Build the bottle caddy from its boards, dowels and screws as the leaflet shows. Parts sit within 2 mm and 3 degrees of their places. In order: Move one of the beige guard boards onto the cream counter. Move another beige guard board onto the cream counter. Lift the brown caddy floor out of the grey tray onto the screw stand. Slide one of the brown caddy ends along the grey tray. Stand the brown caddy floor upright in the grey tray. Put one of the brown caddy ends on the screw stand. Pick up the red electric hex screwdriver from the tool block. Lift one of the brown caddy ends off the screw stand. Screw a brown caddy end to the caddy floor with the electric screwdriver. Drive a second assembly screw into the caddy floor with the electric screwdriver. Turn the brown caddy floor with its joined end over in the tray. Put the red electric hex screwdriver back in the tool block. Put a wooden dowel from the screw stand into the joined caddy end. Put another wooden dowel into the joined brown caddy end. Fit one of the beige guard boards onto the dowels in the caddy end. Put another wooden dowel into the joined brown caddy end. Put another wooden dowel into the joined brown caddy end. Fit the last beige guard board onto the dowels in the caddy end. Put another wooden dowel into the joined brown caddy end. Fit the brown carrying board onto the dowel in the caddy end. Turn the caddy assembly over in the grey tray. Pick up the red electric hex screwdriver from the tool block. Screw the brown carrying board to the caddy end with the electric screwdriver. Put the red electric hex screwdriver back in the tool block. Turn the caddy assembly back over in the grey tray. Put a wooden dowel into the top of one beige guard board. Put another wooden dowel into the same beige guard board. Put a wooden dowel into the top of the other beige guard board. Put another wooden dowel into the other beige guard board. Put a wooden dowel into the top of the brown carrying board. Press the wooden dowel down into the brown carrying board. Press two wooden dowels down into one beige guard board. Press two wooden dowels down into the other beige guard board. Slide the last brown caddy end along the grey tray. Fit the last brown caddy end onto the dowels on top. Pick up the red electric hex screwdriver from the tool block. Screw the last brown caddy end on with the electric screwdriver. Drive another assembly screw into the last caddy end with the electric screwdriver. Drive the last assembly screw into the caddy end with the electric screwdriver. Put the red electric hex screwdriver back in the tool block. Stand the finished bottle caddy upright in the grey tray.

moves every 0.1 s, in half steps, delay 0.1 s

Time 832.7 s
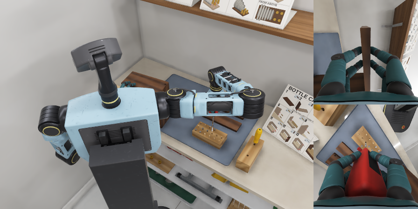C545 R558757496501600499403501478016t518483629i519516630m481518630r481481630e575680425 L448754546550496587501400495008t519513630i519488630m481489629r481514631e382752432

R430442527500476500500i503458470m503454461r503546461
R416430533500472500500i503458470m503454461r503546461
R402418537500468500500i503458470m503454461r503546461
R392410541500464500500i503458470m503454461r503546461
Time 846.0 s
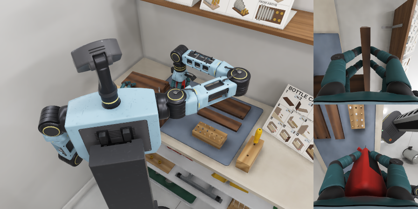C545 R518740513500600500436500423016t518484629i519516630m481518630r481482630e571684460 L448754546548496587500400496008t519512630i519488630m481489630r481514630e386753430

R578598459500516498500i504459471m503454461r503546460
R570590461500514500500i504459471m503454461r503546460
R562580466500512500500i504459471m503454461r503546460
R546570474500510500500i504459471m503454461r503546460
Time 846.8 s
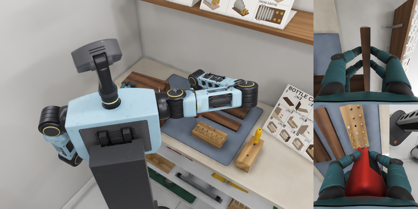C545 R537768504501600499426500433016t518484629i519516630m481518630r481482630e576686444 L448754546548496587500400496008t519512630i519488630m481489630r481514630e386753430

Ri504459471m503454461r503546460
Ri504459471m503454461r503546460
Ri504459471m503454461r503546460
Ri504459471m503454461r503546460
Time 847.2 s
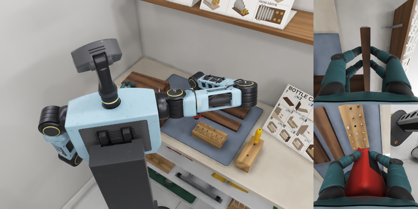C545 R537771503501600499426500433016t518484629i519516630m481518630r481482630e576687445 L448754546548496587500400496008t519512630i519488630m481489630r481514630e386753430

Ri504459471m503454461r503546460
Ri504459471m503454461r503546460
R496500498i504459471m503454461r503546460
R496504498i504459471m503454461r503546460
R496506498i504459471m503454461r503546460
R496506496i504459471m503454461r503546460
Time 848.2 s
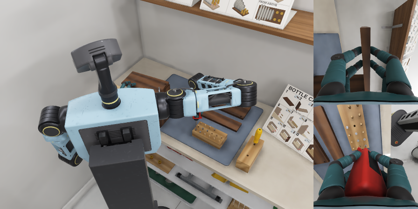C545 R537773503501600499426500433016t518484629i519516630m481518630r481482630e575687445 L448754546548496587500400496008t519512630i519488630m481489630r481514630e386753430

Ri504459471m503454461r503546460
Ri504459471m503454461r503546460
Ri504459471m503454461r503546460
R500502498i504459471m503454461r503546460
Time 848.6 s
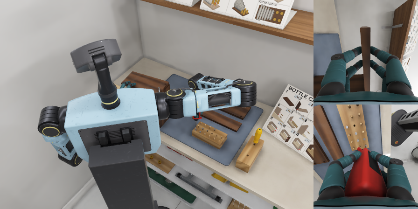C545 R537773503501600499426500433016t518484629i519516630m481518630r481482629e575687446 L448754546548496587500400495008t519512630i519488630m481489630r481514630e386753430

R500492498i504459472m503454461r503546461 Li500544459m500540470
R500480498i504459472m503454461r503546461
R498462498i504459471m503454461r503546460
R496446496i504459471m503454461r503546461
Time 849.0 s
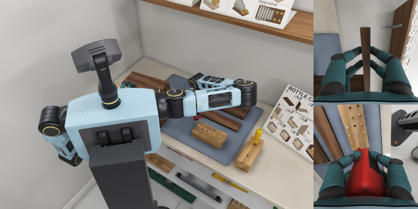C545 R537772503501600499426500433016t518484629i519516630m481518630r481482629e575687445 L448754546548496587500400496008t519512630i519488630m481489630r481514630e386753430

R496438496i504459471m503454461r503546461
R498438496i504459471m503454461r503546461
R498444498i504459471m503454461r503546460
R498454498i504459471m503454461r503546460
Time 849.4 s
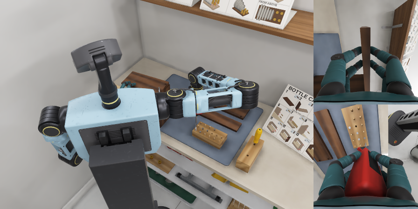C545 R537762503501600500426501433016t518484629i519516630m481518630r481482629e576686442 L448754546548496587500400495008t519512630i519488630m481489630r481514630e386753430

R498472498i504459471m503454461r503546461
Ri504459471m503454461r503546461
Ri504459471m503454461r503546461
Ri504459471m503454461r503546460
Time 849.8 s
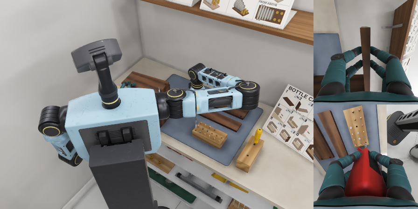C545 R537758503501600499426500433016t518484629i519516630m481518630r481482629e576685441 L448754546548496587500400496008t519512630i519488630m481489630r481514630e386753430

Ri504459471m503454461r503546460
R498496498i504459471m503454461r503546461
R488480506500498500500i504459471m503454461r503546461 L498498496502500500500
R476462518i504459471m503454461r503546461 L498496496500500498500
R460440532500496500500i504459471m503454461r503546460 L498496498498500494500
R450424542500494500500i504459471m503454461r503546460 L496494498496500492500
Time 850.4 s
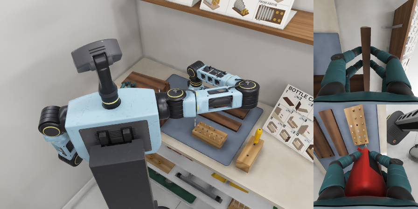C545 R535754505501600499426500432016t518484629i519516630m481518630r481482629e576685442 L448754546548496587499400496008t519512630i519488630m481489630r481513630e386753430

R440408552500492500500i504459471m503454461r503546461 L496494500
R432398558500492500500i504459471m503454461r503546461 L498492504500504496500
R426390563500492500500i504459471m503454461r503546460e469482598 L500492506500506498500e486496520
R424384565500490500500i504459471m503454461r503546460 L498494510500508498500e472492532
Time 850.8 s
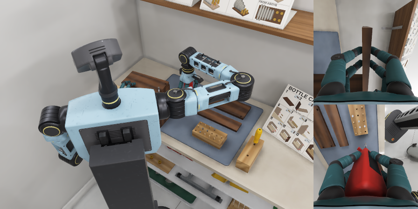C545 R525739515501600499429500429016t518484629i519516630m481518630r481482629e574685454 L448753547549496587496400498008t519513630i519488630m481488630r481512630e386753430

R424382567500490500500i504459471m503454461r503546460 L498496510500508500500i500543460r500456458e468490534
R424382565500490500500i504459471m503454461r503546461 L498496510502508500500
R424384565502492500500i504459471m503454461r503546461 L498498508
R424386563502492500500i504459471m503454461r503546460 L496498508502506498500
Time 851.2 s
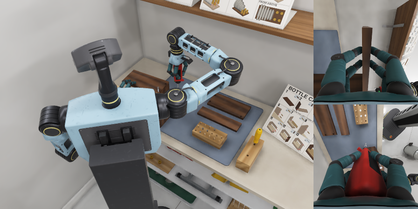C545 R512719527501600498434499425016t518484629i519516630m481518630r481482629e565680472 L448753549553496585497400498008t519513630i519488630m481488630r481512630e381751435

R430394557502492502500i504459471m503454461r503546460 L498494504502504500500
R438406550502492502500i504459471m503454461r503546461e426450561 L498486500504502504500
R448432542502494500500i504459471m503454461r503546461e436454544 L500480496506502508500
R458456532502494500500i504459471m503454461r503546461e448460530 L502476494508500510500
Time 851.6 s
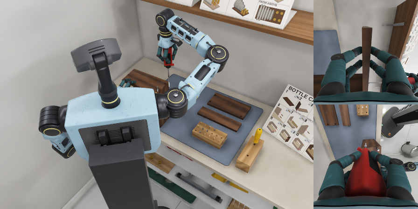C545 R501702538501600498437499422016t518484629i519516630m481518630r481482629e553673485 L448753551555496584498400497008t519513630i519488630m481488630r481512630e377750439

R472486520i504459471m503454461r503546460 L502476494508500510500e510502496
R484508508i504459471m503454461r503546460 L500476494508500508500e508502498
R494514500i504459471m503454461r503546460 L500482496506500506500r500456459e502500502
R498510498i504459471m503454461r503546461 Le500498504
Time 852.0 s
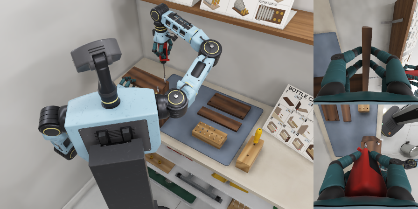C545 R497700541501600498439499421016t518484629i519516630m481518630r481482629e546668489 L448749550555496583504400493008t519513630i519488630m481488630r481512630e379751438

Ri504459471m503454461r503546461 L498494496
Ri504459471m503454461r503546460
Ri504459471m503454461r503546460
Ri504459471m503454461r503546460
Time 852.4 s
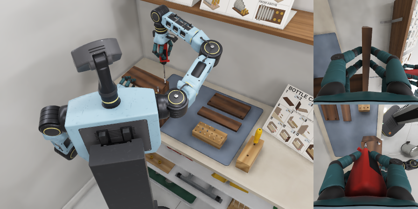C545 R497701542501600499439499421016t518484629i519516630m481518630r481482629e547668489 L448748550555496583505400492008t519513630i519488630m481488630r481512630e380751437

Ri504459471m503454461r503546461
Ri504459471m503454461r503546461 L500494496
Ri504459471m503454461r503546460 L502492498500502500500
Ri504459471m503454461r503546460 L500494498500504500500
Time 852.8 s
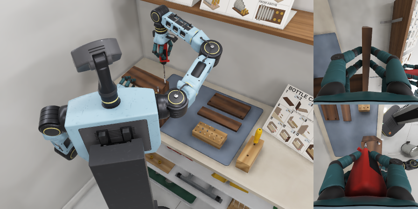C545 R497701542501600499439499421016t518484629i519516630m481518630r481482629e547669489 L448748550555496583505400492008t519513630i519488630m481488630r481512630e380751437

Ri504459471m503454461r503546460 L500498498
Ri504459471m503454461r503546461
Ri504459471m503454461r503546461
Ri504459471m503454461r503546461
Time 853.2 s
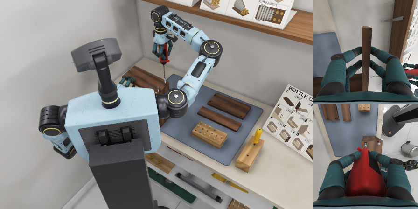C545 R497701542501600499439499421016t518484629i519516630m481518630r481482629e547669489 L449748551557497582506400492008t519513630i519488630m481488630r481512630e379750439

R498496494i504459471m503454461r503546461 L498496496
Ri504459471m503454461r503546461
Ri504459471m503454461r503546461 L498496496502500498500
Ri504459471m503454461r503546461
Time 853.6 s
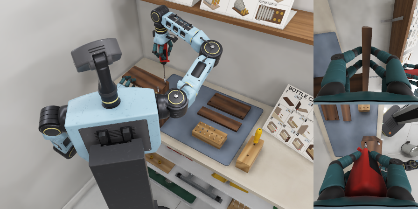C545 R497701542501600499439499421016t518484629i519516630m481518630r481482629e547669489 L449748551557497582506400492008t519513630i519488630m481488630r481512630e378750439

Ri504459471m503454461r503546461
Ri504459471m503454461r503546461 Lt500470482i500543461m500542468r500456460
Ri504459471m503454461r503546461
Rt498528484i504459471m503454461r503546461
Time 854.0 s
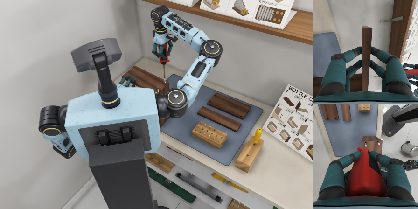C545 R497701542501600499439499421016t518484629i519516630m481518630r481482629e547669489 L449748551557496582505400492008t519513630i519488630m481488630r481512630e378750439

Ri504459471m503454461r503546461
Ri504459471m503454461r503546461
Ri504459471m503454461r503546461
Rt499528485i504459471m503454461r503546461
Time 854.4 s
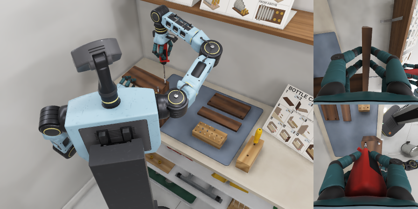C545 R497701542501600499439499421016t518484629i519516630m481518630r481482629e547669489 L449748551557496582505401492008t519513630i519488630m481488630r481512630e378750439

Ri504459471m503454461r503546461
Ri504459471m503454461r503546461
Ri504459471m503454461r503546461
Ri504459471m503454461r503546461
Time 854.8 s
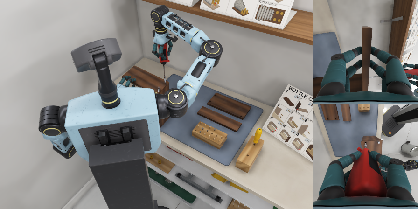C545 R497701542501600499439499421016t519484629i519516630m481518630r481482629e547669489 L449748551557496582505400492008t519513630i519488630m481488630r481512630e378750439

R498502494i504459471m503454461r503546461
R498506494500500498500i504459471m503454461r503546461
R498510494i504459471m503454461r503546461
R498510496i504459471m503454461r503546461
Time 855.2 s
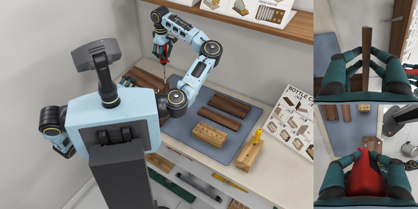C545 R497702541501600499439500421016t519484629i519516630m481518630r481482629e547669489 L449748551557496582505401492008t519513630i519488630m481488630r481512630e378750439

R498510496i504459471m503454461r503546461
R496510496i504459471m503454461r503546461
R496510496i504459471m503454461r503546461
R496510496i504459471m503454461r503546461
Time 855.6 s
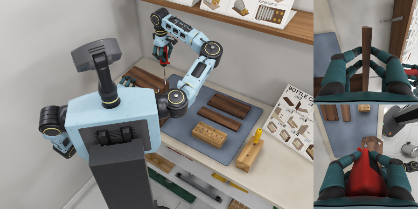C545 R497705541501600499439500421016t519484629i519516630m481518630r481482629e547670489 L449748551557496582505400492008t519513630i519488630m481488630r481512630e378750439

R496508496i504459471m503454461r503546461
R496506496i504459471m503454461r503546461
R496504496i504459471m503454461r503546461
R498502496i504459471m503454461r503546461
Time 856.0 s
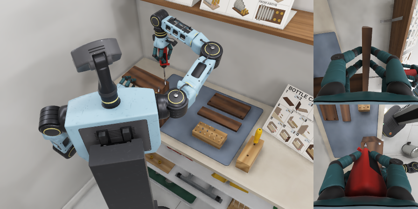C545 R496707541502600499439500421016t519484629i519516630m481518630r481482629e547671489 L449748551557496582505401492008t519513630i519488630m481488630r481512630e378750439

R498502496i504459471m503454461r503546461
R498502496i504459471m503454461r503546461
R498504496i504459471m503454461r503546461
R498504498i504459471m503454461r503546461
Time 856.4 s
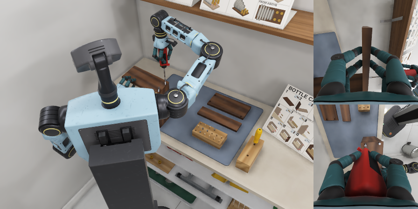C545 R496707541502600499439500421016t519484629i519516630m481518630r481482629e548671489 L449748550557496582505401492008t519513630i519488630m481488630r481512630e378750439

R498504498i504459471m503454461r503546461
Ri504459471m503454461r503546461
Ri504459471m503454461r503546461
Ri504459471m503454461r503546461
